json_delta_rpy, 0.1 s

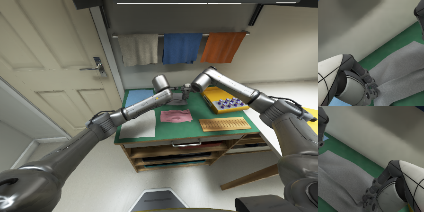R 710 -227 52, 5 6 -100, 100 -4 5, 0, tips 17 39 132, 24 49 134, 8 50 135, -11 52 132. L 709 -65 53, 2 -3 -100, -100 -3 -2, 0, tips 18 -48 132, 25 -61 137, 6 -56 134, -12 -51 132. Base. Head -4 45. Camera 137 -7 562, 70 -4 -72, -6 -100 0

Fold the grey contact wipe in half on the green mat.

{"left": {"position": {"x": 0.3, "y": 0.7, "z": 0.5}}}
